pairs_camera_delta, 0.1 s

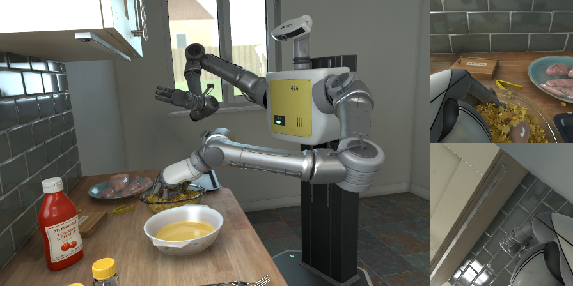R -151 -185 1206, -11 10 -99, -97 -24 9, 104, tips 9 -10 133, 25 112 135, 7 113 135, -11 113 131. L -130 150 939, -19 72 67, 92 -10 37, 34, tips 14 -20 134, 26 -72 136, 7 -69 135, -11 -44 68. Camera 370, -6 -98 -20

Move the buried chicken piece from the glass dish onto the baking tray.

R: position x=+0 y=+0 z=+0 | L: position x=-2 y=-13 z=+1 rotation rx=+8.7 ry=-1.3 rz=+3.5 grip=-15 thumb thumb_x=+0 thumb_y=-3 thumb_z=+0 index index_x=-1 index_y=+3 index_z=-1 middle middle_x=+0 middle_y=+0 middle_z=+0 ring ring_x=+0 ring_y=+0 ring_z=+1
